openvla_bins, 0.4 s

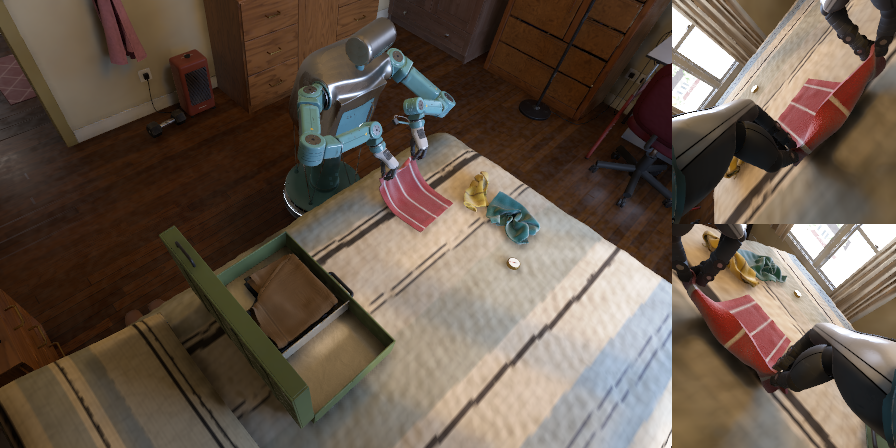R 211 -202 1776, -8 60 80, 81 51 -30, 0, tips 14 35 126, 21 49 125, 3 50 125. L 348 -294 1860, -8 60 80, -50 -72 49, 0, tips 15 -33 125, 21 -48 125, 5 -47 124. Base. Camera 1409, 7 -61 -79

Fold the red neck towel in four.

108 125 158 136 119 136 0 128 128 128 128 128 128 128 128 128 108 125 158 140 122 134 0 128 128 128 128 128 128 128 128 128 128 128 128
